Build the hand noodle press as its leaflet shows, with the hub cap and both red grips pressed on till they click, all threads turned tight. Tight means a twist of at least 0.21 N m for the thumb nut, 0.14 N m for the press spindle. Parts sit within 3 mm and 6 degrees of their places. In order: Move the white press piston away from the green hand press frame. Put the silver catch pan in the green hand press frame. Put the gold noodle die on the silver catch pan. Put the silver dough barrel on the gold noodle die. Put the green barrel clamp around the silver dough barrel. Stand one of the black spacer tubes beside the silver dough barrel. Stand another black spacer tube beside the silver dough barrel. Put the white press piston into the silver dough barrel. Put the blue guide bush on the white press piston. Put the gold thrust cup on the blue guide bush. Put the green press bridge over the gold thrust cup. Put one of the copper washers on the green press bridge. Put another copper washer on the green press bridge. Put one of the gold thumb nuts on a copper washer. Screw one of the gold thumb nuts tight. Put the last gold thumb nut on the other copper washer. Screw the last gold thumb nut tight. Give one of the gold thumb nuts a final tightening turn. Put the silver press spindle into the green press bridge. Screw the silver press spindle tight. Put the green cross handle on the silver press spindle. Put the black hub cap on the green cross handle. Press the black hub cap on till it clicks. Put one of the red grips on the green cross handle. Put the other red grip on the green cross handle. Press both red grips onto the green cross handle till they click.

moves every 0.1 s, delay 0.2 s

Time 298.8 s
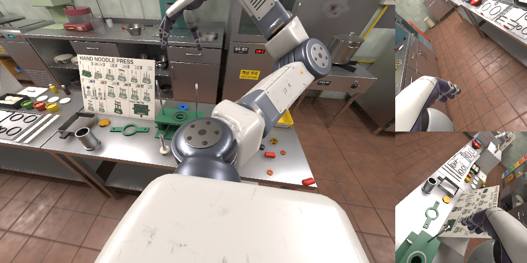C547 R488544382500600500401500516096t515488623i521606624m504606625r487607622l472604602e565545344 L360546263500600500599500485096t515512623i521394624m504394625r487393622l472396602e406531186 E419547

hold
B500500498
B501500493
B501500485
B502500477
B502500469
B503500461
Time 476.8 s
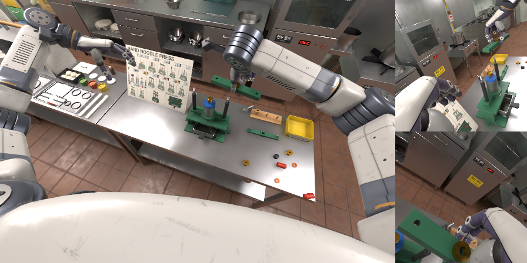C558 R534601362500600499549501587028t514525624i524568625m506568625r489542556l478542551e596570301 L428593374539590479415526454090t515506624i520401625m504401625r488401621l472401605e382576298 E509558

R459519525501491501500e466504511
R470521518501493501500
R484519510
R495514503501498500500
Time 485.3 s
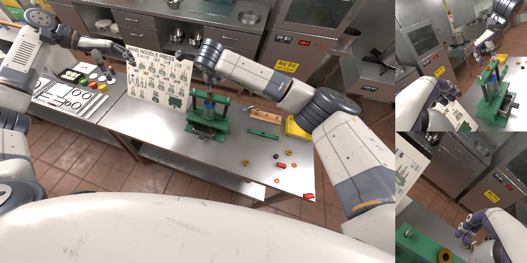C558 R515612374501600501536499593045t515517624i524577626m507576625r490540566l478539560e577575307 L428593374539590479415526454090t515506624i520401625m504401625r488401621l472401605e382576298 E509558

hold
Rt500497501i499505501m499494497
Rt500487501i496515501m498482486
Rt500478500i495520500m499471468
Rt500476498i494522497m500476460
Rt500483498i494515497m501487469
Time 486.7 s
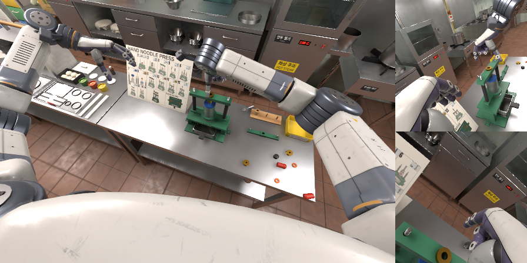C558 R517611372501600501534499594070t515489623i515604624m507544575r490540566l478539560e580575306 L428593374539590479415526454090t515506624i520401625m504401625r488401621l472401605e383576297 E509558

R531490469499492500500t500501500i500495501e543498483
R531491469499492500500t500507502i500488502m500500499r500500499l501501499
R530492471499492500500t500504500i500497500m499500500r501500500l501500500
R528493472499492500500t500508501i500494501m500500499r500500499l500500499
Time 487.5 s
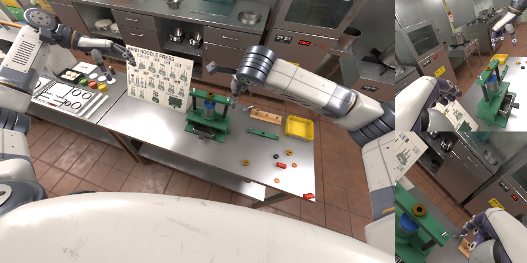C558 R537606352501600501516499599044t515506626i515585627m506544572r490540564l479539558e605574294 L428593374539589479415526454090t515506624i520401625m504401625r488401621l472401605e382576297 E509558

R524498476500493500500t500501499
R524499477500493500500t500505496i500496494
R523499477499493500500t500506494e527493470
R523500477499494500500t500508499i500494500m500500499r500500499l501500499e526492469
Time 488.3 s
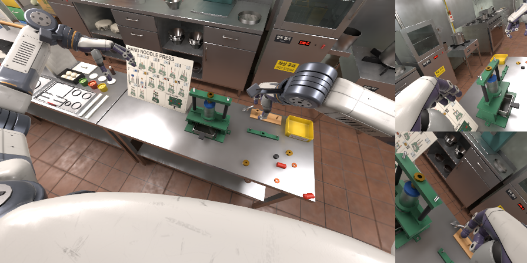C558 R556604333501600500497500600027t516517620i516575617m506544573r490540565l479539558e628570269 L428593374539590479415526454090t515506624i520401625m504401625r488401621l472401605e382576298 E509558

R523502477500493501500t500500492i501499493
R524504476499493500500t501504492i501496495
R525508475499493500500t501505494i501496497
R527514474499493500500t500504497i500495500
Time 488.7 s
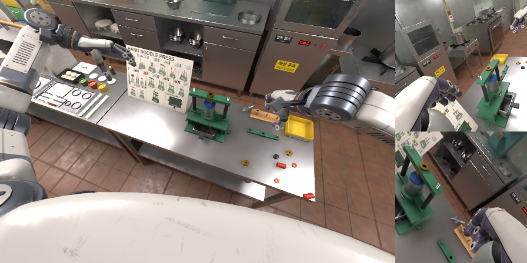C558 R564605325501600501488500599032t516513610i516578608m506544574r490540566l479539560e636567254 L428593374539590479415526454090t515506624i520401625m504401625r488401621l472401605e382576298 E509558

R529522472500492500500t500505499i500496500
R531531470500491500500t500505500i500496501
R529541471500491501500t500503499i500498499
R526549474500493501500t501506499i501494498m500500498r500500498l500501498
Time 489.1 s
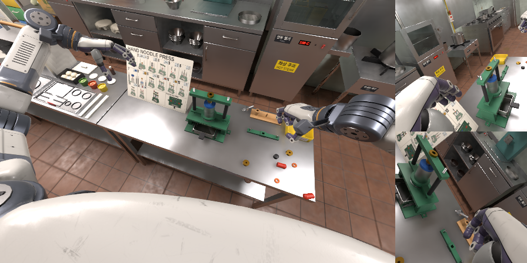C558 R575613314501600500478500597024t516520607i517573608m506544574r490540566l479539560e641561233 L428593374539589479415526454090t515506624i520401625m504401625r488401621l472401605e382576297 E509558

R523554479500494500500t501501500i500499500m500500501r499500500l500501500
R520556481500494500500t500501500i500497500m500500499r500500499l500500499
R519557482500494500500i500503501m500500501r500500501l500499501
R519557481500495500500
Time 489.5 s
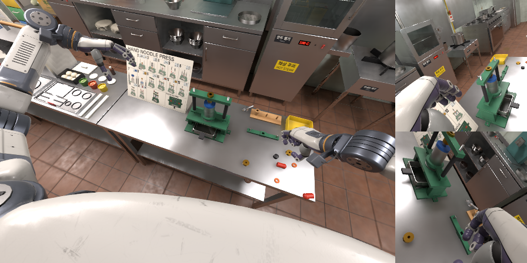C558 R584632305501600500469500595019t517523606i517569607m506544574r490540565l479540559e641557221 L428593374539590479415526454090t515506624i520401625m504401625r488401621l472401605e382576298 E509558

R519557481500495500500t500499500
R518557482500495500500
R517554483500495500500
R514549486500496500500
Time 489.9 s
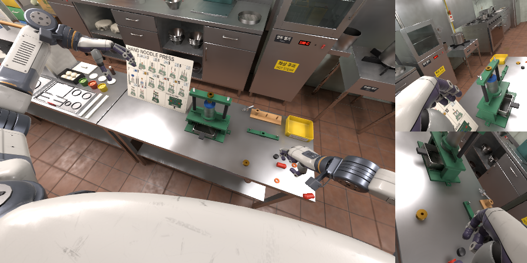C558 R591654298500600500462500593020t516522606i517572607m506544574r490540566l478539560e641560221 L428593374539590479415526454090t515506624i520401625m504401625r488401621l472401605e382576298 E509558

R509536491
R504524496
R501511499
hold
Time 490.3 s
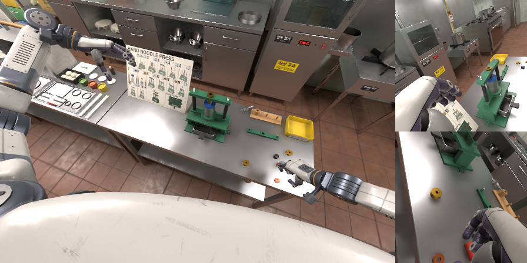C558 R595669294500600500459500591021t516522606i517572607m506544574r490540566l478539560e640565223 L428593374539590479415526454090t515506624i520401625m504401625r488401621l472401605e382576298 E509558

hold
hold
R501505500
R501511501
R501521501
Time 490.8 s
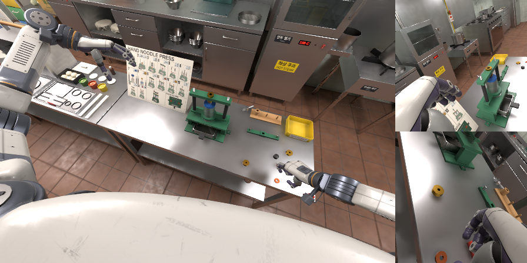C558 R595670294500600500459500591021t516522606i517572607m506544574r490540566l478539560e640566223 L428593374539590479415526454090t515506624i520401625m504401625r488401621l472401605e382576298 E509558

R500527501
R500530500
R500528500
R501522501
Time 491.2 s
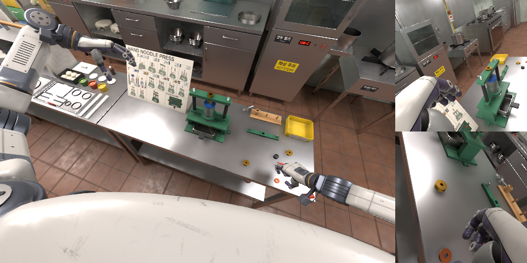C558 R595678294500600500459500591021t516522606i517572607m506544574r490540566l478539560e639573225 L428593374539590479415526454090t515506624i520401625m504401625r488401621l472401605e382576298 E509558

R500517500
R500509500
hold
hold
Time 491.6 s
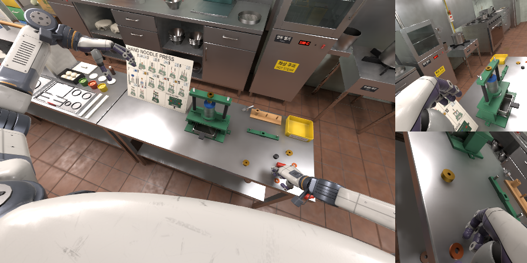C558 R595686295500600500459500591021t516522606i517572607m506544574r490540566l478539560e637579226 L428593374539590479415526454090t515506624i520401625m504401625r488401621l472401605e382576298 E509558

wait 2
R500501500
hold
R500502500
Rt501504500i500495500
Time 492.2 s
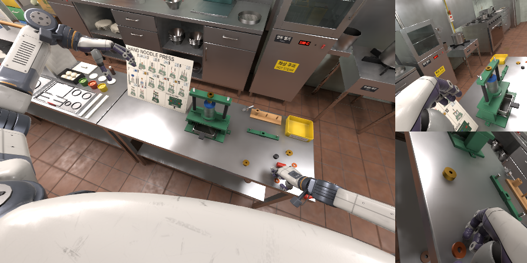C558 R595687294500600500459500591021t516522606i517572607m506544574r490540566l478539560e637579226 L428593374539590479415526454090t515506624i520401625m504401625r488401621l472401605e382576298 E509558

hold
Rt501504500i500495500
Ri500495500
Rt500502500i500495500
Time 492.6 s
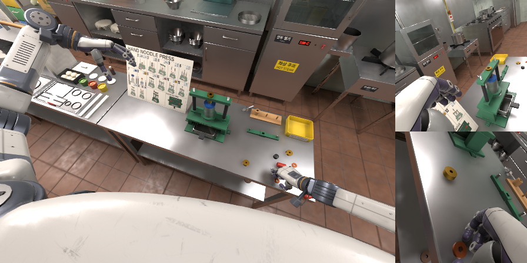C558 R595687294500600500459500591015t517525606i517567608m506544574r490540566l478539560e637579226 L428593374539590479415526454090t515506624i520401625m504401625r488401621l472401605e382576298 E509558

Rt500497500i501495500
Ri501495500
Ri501495500
Ri500495500
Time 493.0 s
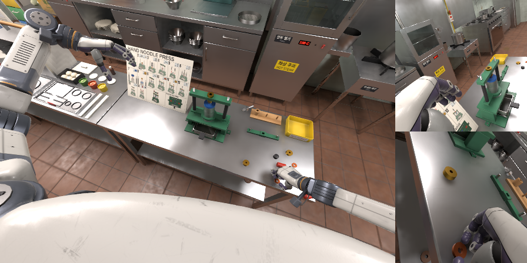C558 R595687294500600500459500591012t517526606i518562608m506544574r490540566l478539560e637579226 L428593374539590479415526454090t515506624i520401625m504401625r488401621l472401605e382576298 E509558

Ri500495500
Ri500497500
Rt499503500i500499499m500500499r500500499
R500501500t500505499i501497498m500500497r500500497l501501498
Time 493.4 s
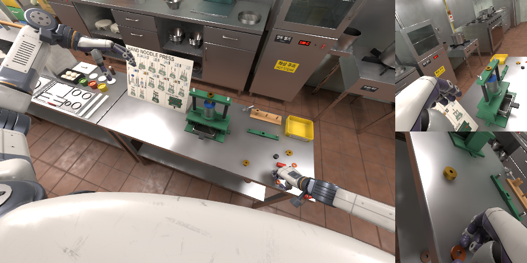C558 R595687294500600500459500591012t517523606i518557608m506544574r490540566l478539560e637579226 L428593374539590479415526454090t515506624i520401625m504401625r488401621l472401605e382576298 E509558

hold
R500502501t500503499i501496497m500500497r500500497l501501497
Rt499502499m500500497r500500497
Rt499501499m500500497l500500498
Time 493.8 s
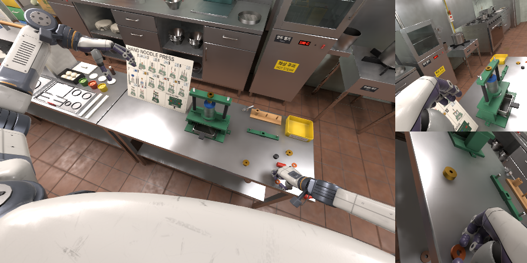C558 R595687294500600500459500591010t518526607i519559609m506544571r490540563l479540558e637579226 L428593374539590479415526454090t515506624i520401625m504401625r488401621l472401605e382576298 E509558

R500501500m500500497r500500497l500500498
hold
Rm500500497r500501497l500501498
hold
hold
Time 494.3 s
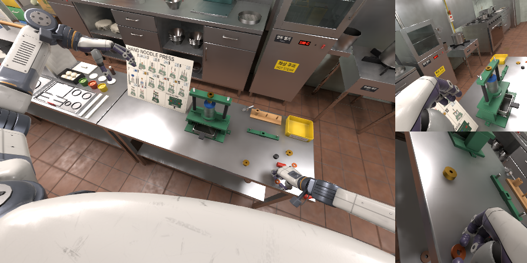C558 R595687294500600500459500591011t518526606i518559608m506544567r490541559l479540554e637579226 L428593374539590479415526454090t515506624i520401625m504401625r488401621l472401605e382576298 E509558

R500498500
R500495500m500501499r499501499l500501499
R500491500
R500489500
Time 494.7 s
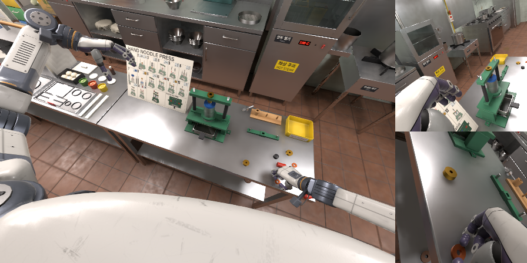C558 R595687294500600500459500591011t517526606i518559608m506544565r490541558l478541553e637579226 L428593374539590479415526454090t515506624i520401625m504401625r488401621l472401605e382576298 E509558

R500486501
R499482501
R495471505499499500500
R490458509
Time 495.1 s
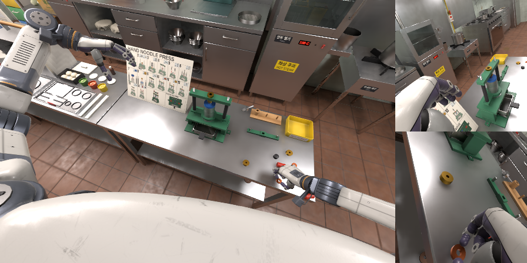C558 R595682294500600500459500591011t517526607i518559608m506545564r490542557l478542552e638576225 L428593374539590479415526454090t515506624i520401625m504401625r488401621l472401605e382576298 E509558

R485448514500498500500
R482445515
R480443517500498501500
R480442517
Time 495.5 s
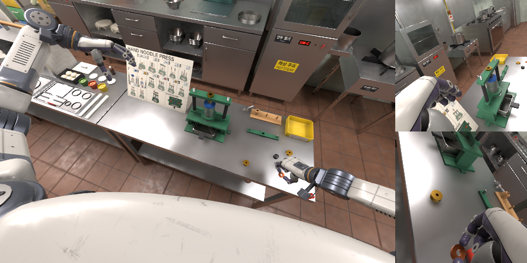C558 R590664299501600500458500591011t517525607i518559608m506545564r490542557l478542552e640566225 L428593374539590479415526454090t515506624i520401625m504401625r488401621l472401605e382576298 E509558

R481443517500498500500
R481443517
R481443517500498500500
R480442517
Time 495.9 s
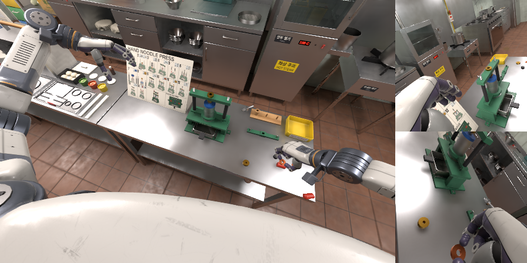C558 R583642305501600500456500590011t517526607i518559608m506545564r490542557l478542552e641561224 L428593374539590479415526454090t515506624i520401625m504401625r488401621l472401605e382576298 E509558

R479444519
R477446521500498500500
R472451525e497506538
R467456530500497500500
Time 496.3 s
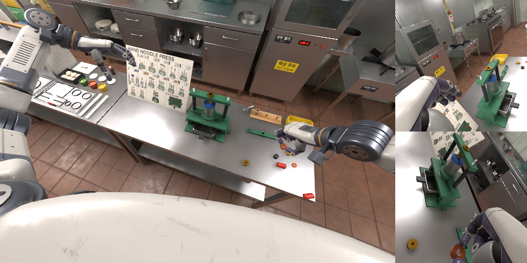C558 R575620312500600500454500589011t517526607i518559608m506545564r490542557l478542552e641561230 L428593374539590479415526454090t515506624i520401625m504401625r488401621l472401605e382576298 E509558

R461466535500497500500
R457476538499496500500
R453487540500496500500
R452494541500496500500
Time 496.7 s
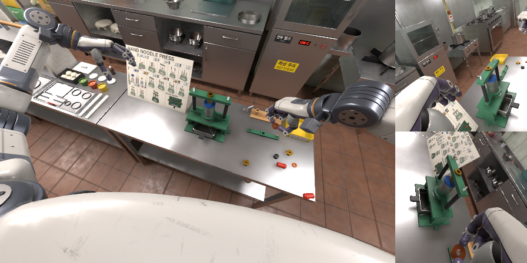C558 R564607323500600500451500587011t517526607i518559608m506545564r490542557l478542552e639563244 L428593374539590479415526454090t515506624i520401625m504401625r488401621l472401605e382576298 E509558

R452498541500497500500
R452499542500497500500
R453500541501497500500e462504551
R452501542501496501500e458502548
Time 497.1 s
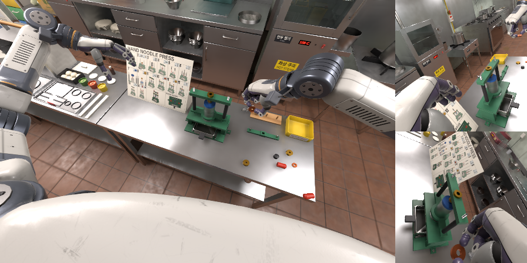C558 R544605340500600499446501584011t517526607i518559608m506545564r490542557l478542552e625569275 L428593374539590479415526454090t515506624i520401625m504401625r488401621l472401605e382576298 E509558

R453502541501496501500e457501543
R453504541501496500500
R453506541501497500500
R453508541501497500500
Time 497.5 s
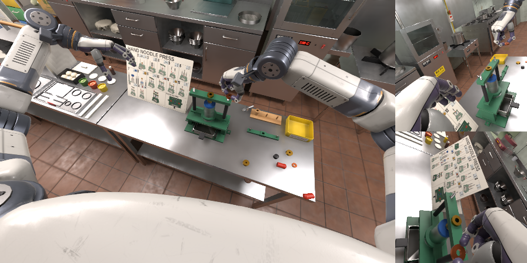C558 R526606356500600499442501582011t517526607i518559608m506545564r490542557l478542552e609570292 L428593374539590479415526454090t515506624i520401625m504401625r488401621l472401605e382576298 E509558

R453510541501497501500
R454512540501496500500
R457514538501496500500
R462515534501497500500
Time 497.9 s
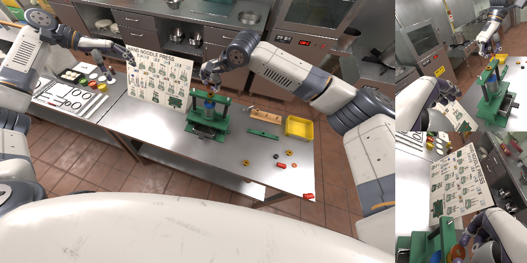C558 R508609371500600499438501579011t517526607i518559608m506545564r490542557l478542552e589571304 L428593374539590479415526454090t515506624i520401625m504401625r488401621l472401605e382576298 E509558

R475517523
R488517512
R498512504
Re501500500
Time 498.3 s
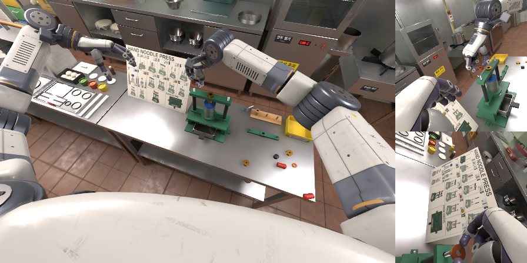C558 R497614380500600499436501577011t517526607i518559608m506545564r490542557l478542552e575572308 L428593374539590479415526454090t515506624i520401625m504401625r488401621l472401605e383576297 E509558

hold
R501500500
hold
R500501501
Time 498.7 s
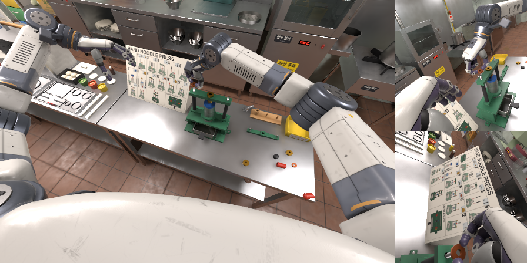C558 R497616381500600500436500577011t517526607i518559608m506545564r490542557l478542552e574572308 L428593374539590479415526454090t515506624i520401625m504401625r488401621l472401605e382576298 E509558

R500503502498500499500
R500505502497500499500
R499506502497500498500
R499506502498500499500
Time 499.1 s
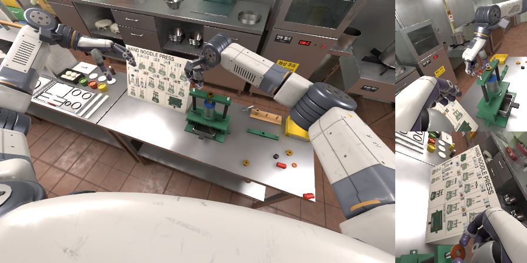C558 R497617382501600498436502577011t517526607i518559608m506545564r490542557l478542552e572572309 L428593374539590479415526454090t515506624i520401625m504401625r488401621l472401605e382576298 E509558

R499506501
R500507501499500499500
R500507500
R500507500
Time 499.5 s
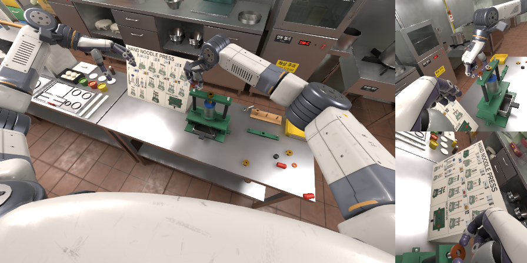C558 R497619382502600496436505577011t517526607i518559608m506545564r490542557l478542552e571573309 L428593374539590479415526454090t515506624i520401625m504401625r488401621l472401605e382576298 E509558

R500506500
R500506500
R500507500
R500507500
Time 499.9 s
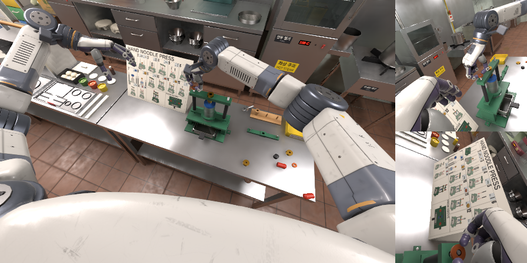C558 R497622382503600495436505577011t517526607i518559608m506545564r490542557l478542552e570574309 L428593374539590479415526454090t515506624i520401625m504401625r488401621l472401605e382576298 E509558

R500507500
R500506500
R500506500
R499505500
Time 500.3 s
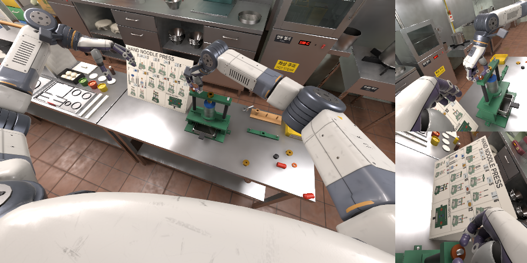C558 R497624382503600495436506577011t517526607i518559608m506545564r490542557l478542552e570575308 L428593374539590479415526454090t515506624i520401625m504401625r488401621l472401605e382576298 E509558

hold
R500502500
hold
hold
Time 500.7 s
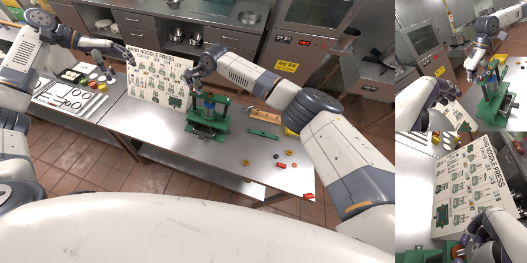C558 R497626382503600495436505577011t517526607i518559608m506545564r490542557l478542552e569576308 L428593374539590479415526454090t515506624i520401625m504401625r488401621l472401605e382576298 E509558

Ri500497499
Rt500501500i500499500
Rt500499500i500501500
Rt500496500i500504500
Rt499493501i499507499m500500501
Rt499495500i498512500m500499505r500500502l501498503
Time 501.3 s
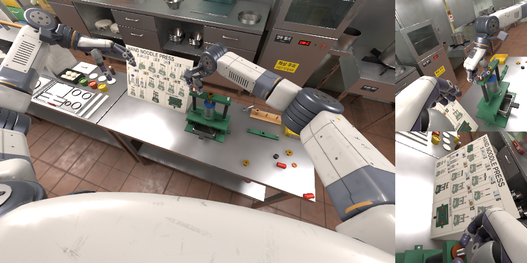C558 R497626382503600495436505577012t517525607i518559608m506545564r490542557l478542552e570576308 L428593374539590479415526454090t515506624i520401625m504401625r488401621l472401605e382576298 E509558

Rt499500500i499511500m500499507r501497504l500499503
Ri499506500m500499507r500498506l501497504
R500498500l501498503
R500492500m500500503r500501503l501499504
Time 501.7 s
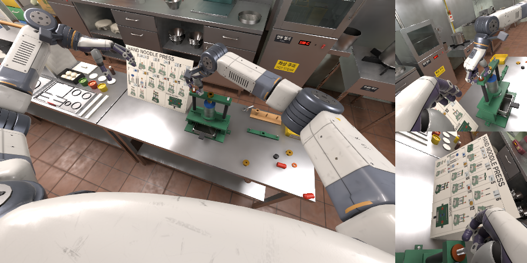C558 R497626382503600495436505577022t516520607i517572608m506544570r490540560l478540555e570576308 L428593374539590479415526454090t515506624i520401625m504401625r488401621l472401605e382576298 E509558

R502484499i500499500r500500502l500500502
R510475495500499500500r500500502
R522471488l500500501e530487497
R538475480500498501500e547491490
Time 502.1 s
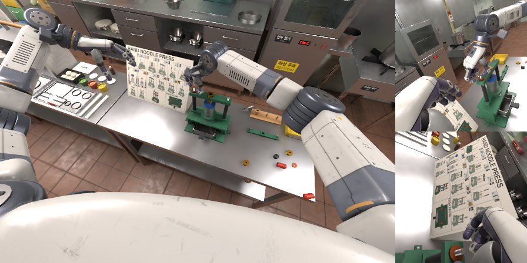C558 R497623382503600495436505577021t516522607i517572608m506543574r490540564l479539559e570575308 L428593374539590479415526454090t515506624i520401625m504401625r488401621l472401605e382576298 E509558

R549482474500497501500e557494483
R555488471500496501500e559500477
R556490470
R556492470500497500500
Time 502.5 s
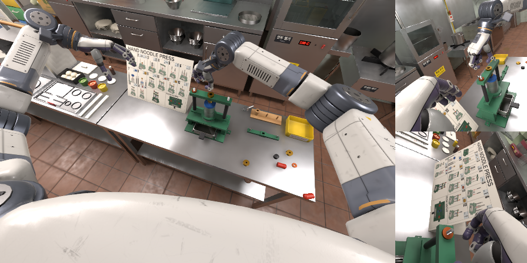C558 R511614374502600496434504575021t516522607i517571608m506544574r490540566l478539560e591572303 L428593374539590479415526454090t515506624i520401625m504401625r488401621l472401605e382576298 E509558

R556493470500496500500
R556495470500496501500
R556497470499496501500
R556499470499497501500e542495458
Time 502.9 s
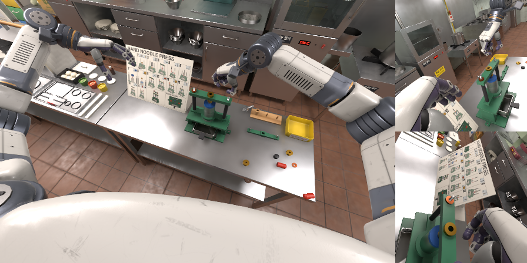C558 R532610363502600498431503572021t516522607i517571608m506544574r490540566l478539560e611572290 L428593374539589479415526454090t515506624i520401625m504401625r488401621l472401605e382576298 E509558

R556500470499497500500
R557500470500497500500
R556500470500496500500
R556501470500496500500
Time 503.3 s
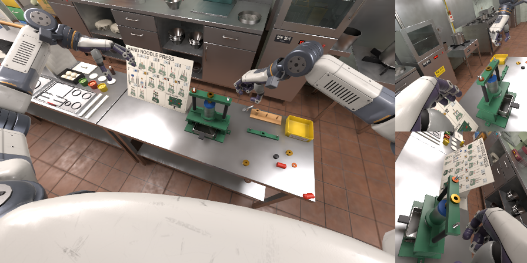C558 R553610351501600498428503569021t516522607i517571608m506544574r490540566l478539560e626571273 L428593374539590479415526454090t515506624i520401625m504401625r488401621l472401605e382576297 E509558

R555503470500497501500
R554507471500497501500
R554512471500497500500
R552521472500497500500
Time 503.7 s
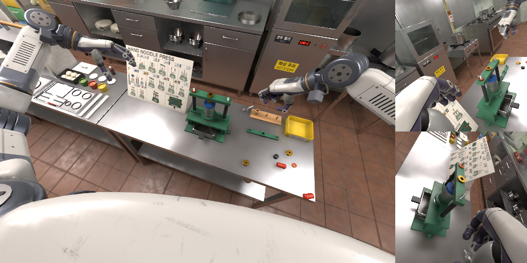C558 R574611340501600499425501566021t516522607i517571608m506544574r490540566l478539560e635568254 L428593374539590479415526454090t515506624i520401625m504401625r488401621l472401605e382576298 E509558

R548529474500497500500
R543538477500497501500
R538544480
R534550482500498500500
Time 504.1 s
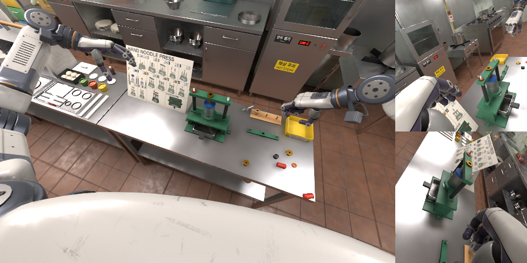C558 R593619330501600499422501563021t516522607i517571608m506544574r490540566l478539560e640566239 L428593374539590479415526454090t515506624i520401625m504401625r488401621l472401605e382576298 E509558

R531553483500498500500e501502489
R530554483500498500500
R530553484500498500500
R530553484
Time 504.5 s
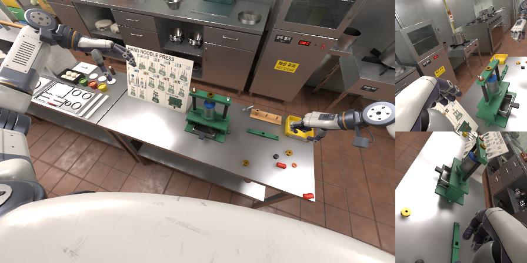C558 R606638323500600499421500561021t516522607i517571608m506544574r490540566l478539560e640567234 L428593374539590479415526454090t515506624i520401625m504401625r488401621l472401605e382576298 E509558

R529553484500498500500
R527551485
R522546487
R514535492501499500500
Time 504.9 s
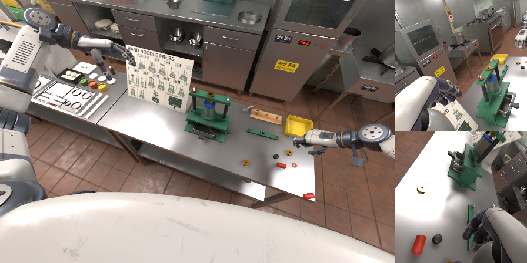C558 R617657317499600499419500559021t516522607i517571608m506544574r490540566l478539560e639573234 L428593374539590479415526454090t515506624i520401625m504401625r488401621l472401605e382576298 E509558

R506524496
R501511499
R500504500500500499500
hold
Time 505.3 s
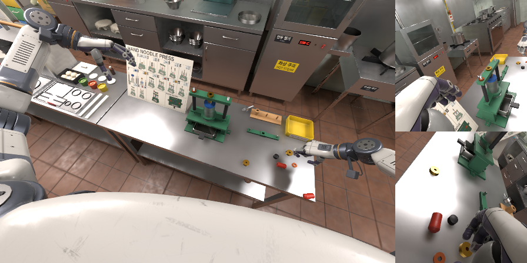C558 R622670314499600500419499558021t516522607i517571608m506544574r490540566l478539560e637578235 L428593374539590479415526454090t515506624i520401625m504401625r488401621l472401605e382576298 E509558

hold
hold
R500504500
R500510500
